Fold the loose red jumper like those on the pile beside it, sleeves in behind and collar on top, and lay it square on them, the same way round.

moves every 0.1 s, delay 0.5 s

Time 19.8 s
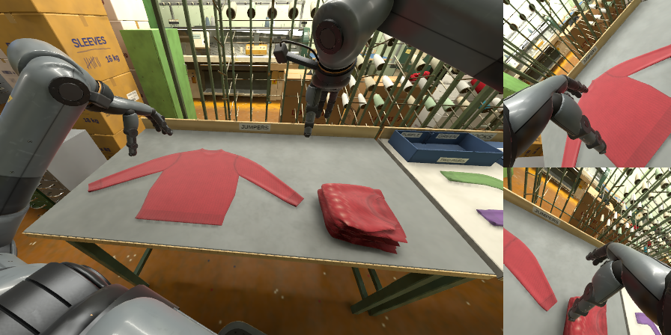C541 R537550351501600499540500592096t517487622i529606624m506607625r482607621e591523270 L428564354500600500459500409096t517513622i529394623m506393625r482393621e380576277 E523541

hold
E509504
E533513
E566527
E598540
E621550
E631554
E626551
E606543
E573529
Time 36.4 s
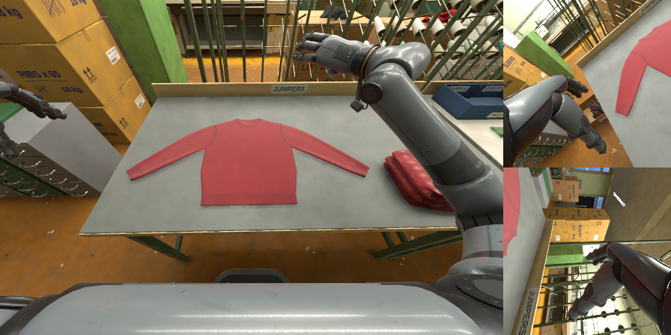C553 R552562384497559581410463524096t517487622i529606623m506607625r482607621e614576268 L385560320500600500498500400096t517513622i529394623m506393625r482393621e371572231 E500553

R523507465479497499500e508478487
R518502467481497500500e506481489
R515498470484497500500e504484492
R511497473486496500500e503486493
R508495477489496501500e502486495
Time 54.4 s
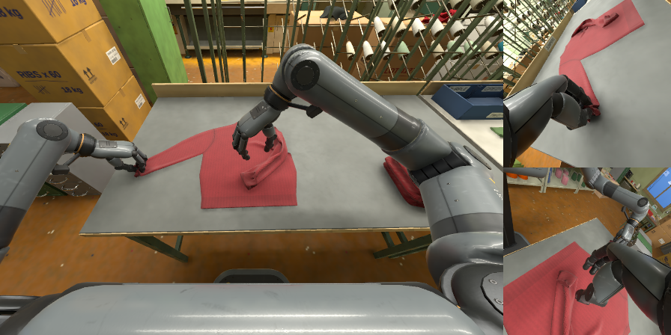C553 R505587332507600501403507476044t517517624i526577625m506577625r485577621e595568296 L401617337500600500414500449000t517454620i525442624m506443624r487447621e376586241 E500553

R544500526500507501500
R546500527500506501500
R546500527500506501500
R545500526500506500500
R543500524500505500500e504492498
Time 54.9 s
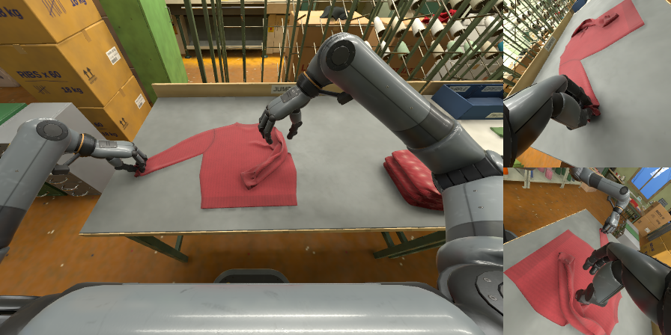C553 R523586344504600500401504489044t517517624i526577625m506577625r485577621e603567289 L401617337500600500414500449000t517454620i525442624m506443624r487447621e376586241 E500553

R540499522500505500500e503492499
R534500519500504500500e501494500
R528500516501503500500
R519500511501502500500
R512500507500502500500
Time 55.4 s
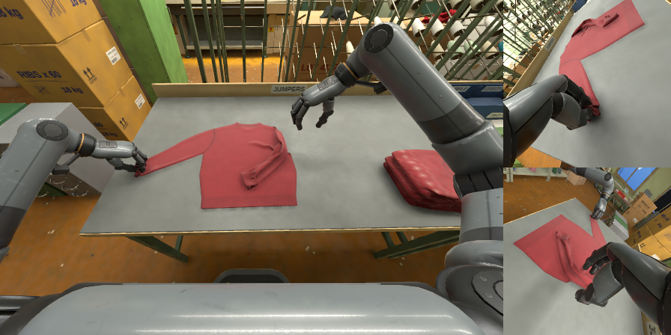C553 R548586358501600499400501501044t517517624i526577625m506577625r485577621e607564285 L401617337500600500414500449000t517454620i525442624m506443624r487447621e376586241 E500553

R506500503
hold
hold
hold
L501497500500501500500
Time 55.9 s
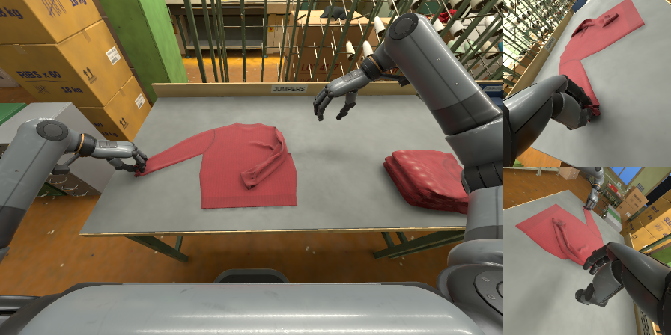C553 R564586366500600500400500507044t517517624i526577625m506577625r485577621e606562286 L401617337500600500414500449000t517454620i525442624m506443624r487447621e376586241 E500553

L502492499500502501500
L503486500500503501500m500510495
L504483500499503501500
L504481500499503501500
L506480499500504500500
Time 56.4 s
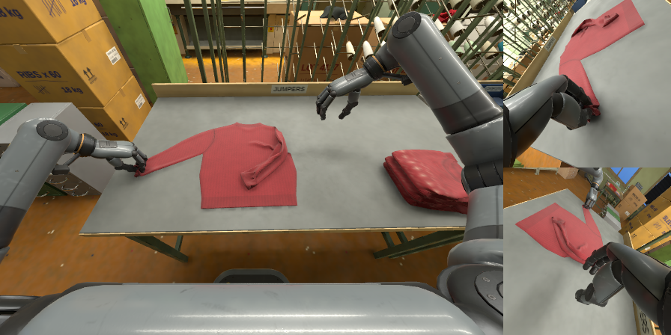C553 R565586367500600500400500508044t517517624i526577625m506577625r485577621e607562286 L401616337500600500413500450000t517454620i525442624m506443624r487447621e376586241 E500553

L507479499500504500500
L508478499499505501500
L510477499499505501500
L512475499499505501500
L512474498499505501500
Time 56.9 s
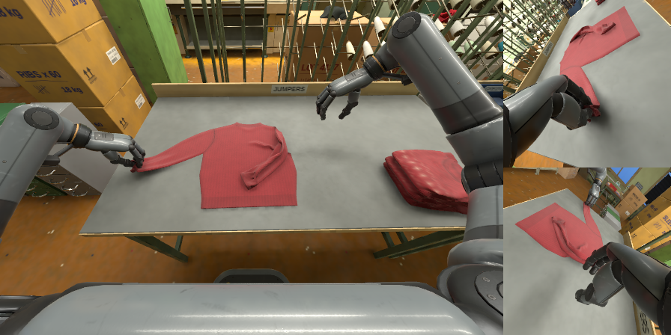C553 R565586367500600499400500508044t517517624i526577625m506577625r485577621e607562286 L403608337498600500411498455000t517454620i525442624m506443624r487447621e375583244 E500553

L514474497500506501500
L516475497500506501500
L518475497499506501500
L520475496499506501500
L522476496499506501500
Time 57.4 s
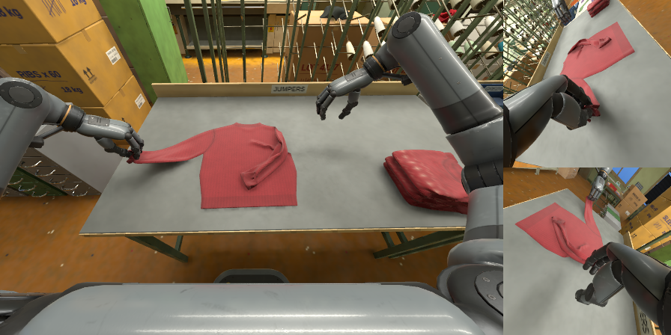C553 R565586367500600500400500508044t517517624i526577625m506577625r485577621e607562286 L408594336496600498407496464000t517454620i525442624m506443624r487447621e373578249 E500553

L524477496500507501500
L525479496500507501500
L527481495499507501500
L528483495499507502500
L529485495500507502500
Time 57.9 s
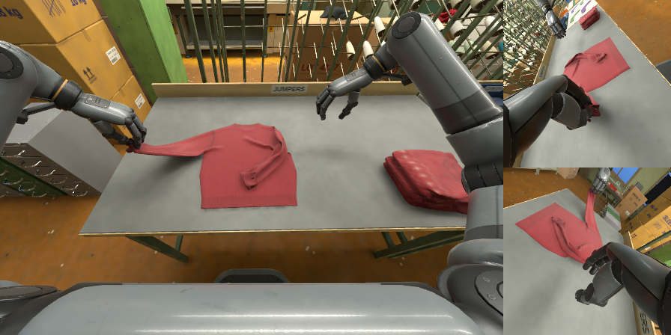C553 R565586367500600499400500508044t517517624i526577625m506577625r485577621e607562286 L419581333493600498403493475000t517454620i525442624m506443624r487447621e373572257 E500553

L530487494500507501500
L531491494500507501500
L531494495500507501500
L532498495500507501500
L531500494500507501500
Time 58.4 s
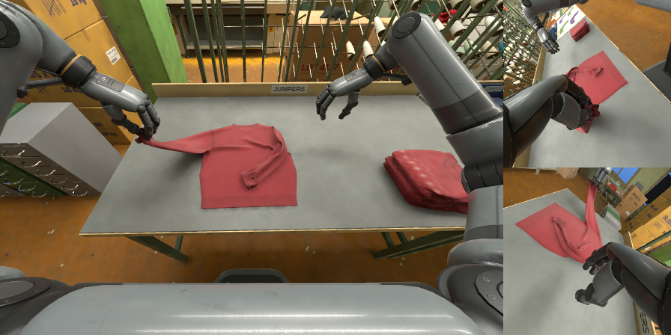C553 R565586367500600500400501508044t517517624i526577625m506577625r485577621e607562286 L433571330489599499401489489000t517454619i525442624m506443624r487447621e375566267 E500553

L531503494500507501500
L530506494500507501500
L529510495500507501500
L529512495500507502500
L528514495500507502500
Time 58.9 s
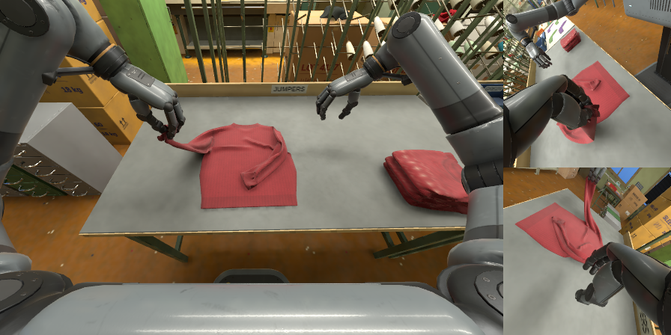C553 R565586367500600499400501508044t517517624i526577625m506577625r485577621e607562286 L450568327485599500401485502000t517454619i525442624m506443624r487447621e380564278 E500553

L526516495501507501500
L524519495501507501500
L522521495500507501500
L520522496500506501500
L518522497501506501500
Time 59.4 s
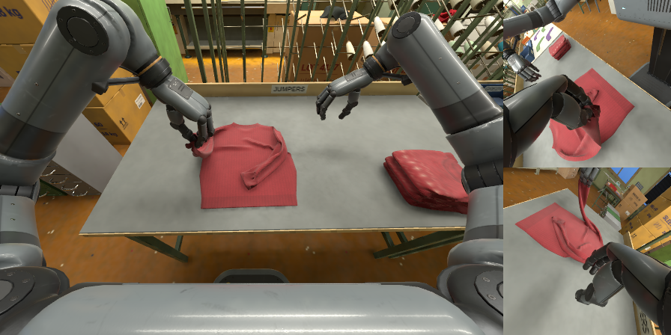C553 R565586367500600500400501508044t517517624i526577625m506577625r485577621e607562286 L466574324482598502403482515000t517454619i525442624m506443624r487447621e387566288 E500553

L517523497501506501500
L515523496501506501500
L513523497501505501500
L511523498501505501500
L509523498501505501500
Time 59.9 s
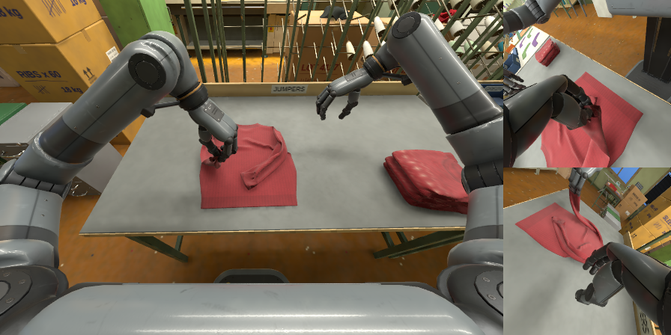C553 R565586367500600500400500508044t517517624i526577625m506577625r485577621e607562286 L478585322480598506406479527000t517454619i525442624m506443624r487447621e394571292 E500553

L508522498500505501500
L507520498500504501500
L506519498501504501500
L504517499501504501500
L503515499501503501500
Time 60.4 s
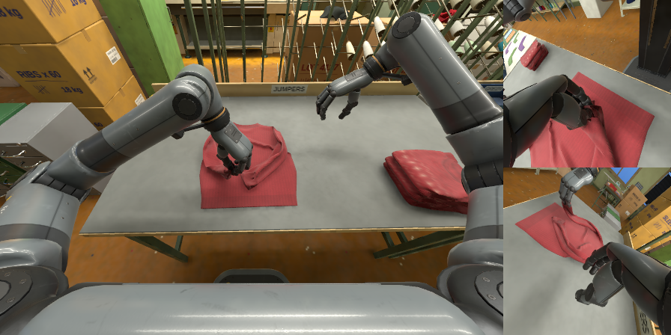C553 R565586367500600500400500508044t517517624i526577625m506577625r485577621e607562286 L485598320478597509410476536000t517454619i525442624m506443624r487447621e398576294 E500553

L503514499500503500500
L502512499500502500500
L501507499
hold
hold
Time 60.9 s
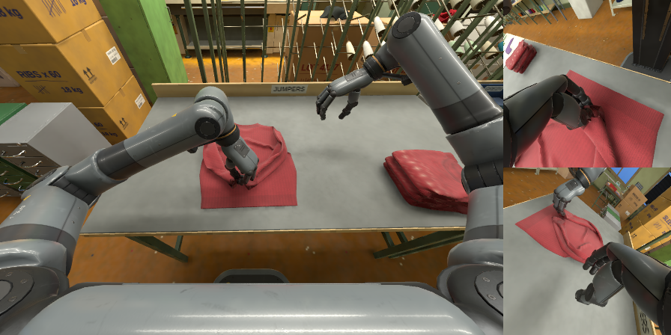C553 R565586367500600500400500508044t517517624i526577625m506577625r485577621e607562286 L488608320477597511413474543000t517454619i525442624m506443624r487447621e400580294 E500553

hold
hold
L501499500t505474486
L502499499t503482492i499517493m500507497r500499500
L503500498t501499500i500506498m500501499r500495500
L504500497500501500500t500514504i500497500m500495501r499492500
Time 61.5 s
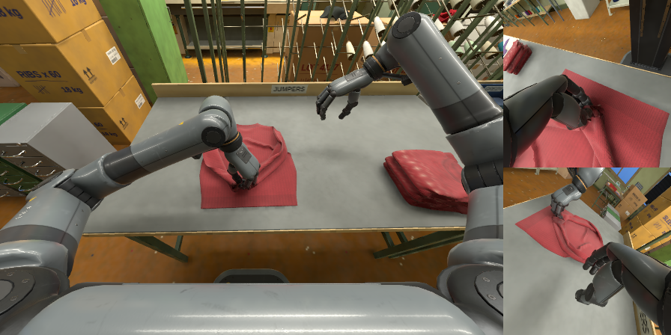C553 R565586367500600500400500508044t517517624i526577625m506577625r485577621e607562286 L488611319477597512414474544000t517454619i525442624m506443624r487447621e401581293 E500553

L504500497i500499500m500497501r499494500
L504500497t500520503i501492500m500491501r499491500
L505500497t500507501i500497500m500498500r500497500
L505500497t500507500i501494500m500494500r499493500
L505500497t500501500i500499500m500499500r500498500
L505500497t500506500i501493500m500493500r499493500
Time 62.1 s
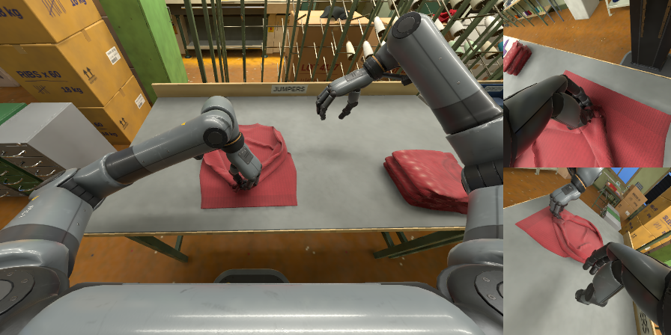C553 R565586367500600499400500508044t517517624i526577625m506577625r485577621e607562286 L490611318477597512414474545006t517463623i525440624m506440624r486441621e402581294 E500553

L505499497t500501500i500498500m500498500r500498500
L505496497t500506500i501493500m500493500r499494500
L506493497500499499500t500502500i500499500m500499500r500499500
L506488497499498498500t500507500i501493500m500493500r499493500
L505484498499498498500t500502500i500499500m500499500r500499500
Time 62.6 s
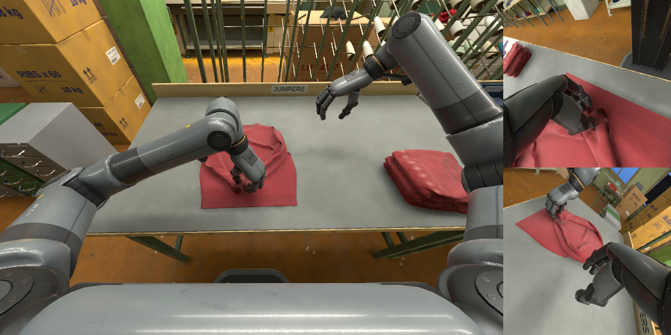C553 R565586367500600500400500508044t517517624i526577625m506577625r485577621e607562286 L493611317477597512414474545023t517473624i525434625m506434625r486433621e404582295 E500553

L504483499499498497500t500506500i501495500m500495500r499494500
L503483500499498497500m500497500
L499482502498497497500
L494482505498496497500
L488482510499494497500i500499500
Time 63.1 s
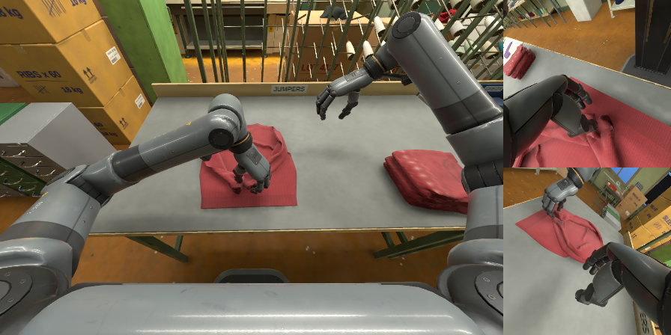C553 R565586367500600500400500508044t517517624i526577625m506577625r485577621e607562286 L496606315479597511413476543037t517480624i526426625m506426625r485426621e405581297 E500553

L483481514499493496500
L479481518498492496500
L477482520498492496500
L475484521499492496500
L473486522499491497500
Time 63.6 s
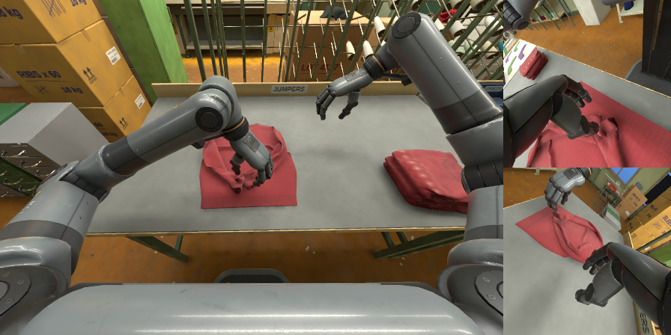C553 R565586367500600500400500508044t517517624i526577625m506577625r485577621e607562286 L494597317484598507409483538044t517483624i526424625m506423625r485423621e403579297 E500553

L473490522499492497500
L473494521500493498500
L472497521500493498500
L470499521500493498500
L467500523500494498500
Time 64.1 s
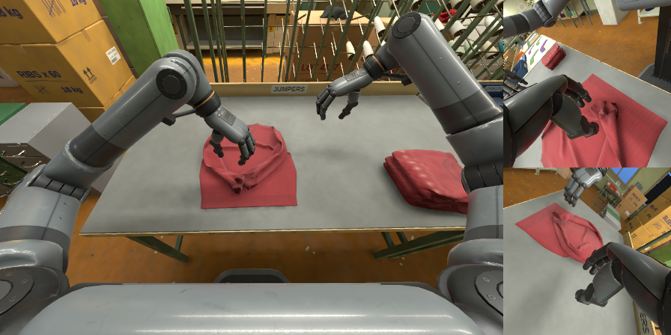C553 R565586367500600500400500508044t517517624i526577625m506577625r485577621e607562286 L482587328491600502403491523044t517483624i526423625m506423625r485423621e396576292 E500553

L463500524500494499500
L460500525500493499500
L459500526500493499500
L458500526500494499500
L459500525500494499500
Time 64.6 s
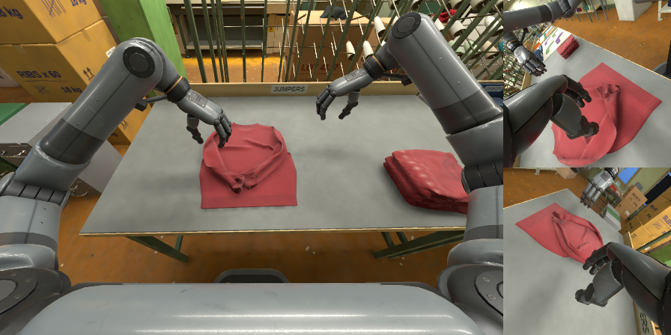C553 R565586367500600500400500508044t517517624i526577625m506577625r485577621e607562286 L466586341496600501401496510044t517483624i526423625m506423625r485423621e390574287 E500553

L462500523501495499500
L464500521501495499500
L469500518500496500500
L475500515500497500500
L483500511501498500500
